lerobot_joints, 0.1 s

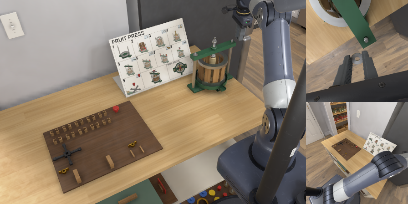R joints 27 54 41 0 85 79, 606 -277 259, 1 -1 -100, 96 -27 1, 22. Torso joints 546. Base. Camera -347 664 1041, 66 -32 -68, -47 -88 -4
{"j1.pos": 26.8, "j2.pos": 54.0, "j3.pos": 40.6, "j4.pos": -0.2, "j5.pos": 84.8, "j6.pos": 78.6, "grip.pos": 20, "t1.pos": 546.5, "forward.pos": 0.0, "left.pos": 0.0, "turn_left.pos": 0.0}

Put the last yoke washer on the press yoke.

{"j1.pos": 26.3, "j2.pos": 55.8, "j3.pos": 37.4, "j4.pos": -0.2, "j5.pos": 86.2, "j6.pos": 79.2, "grip.pos": 14, "t1.pos": 546.5, "forward.pos": 0.0, "left.pos": 0.0, "turn_left.pos": 0.0}
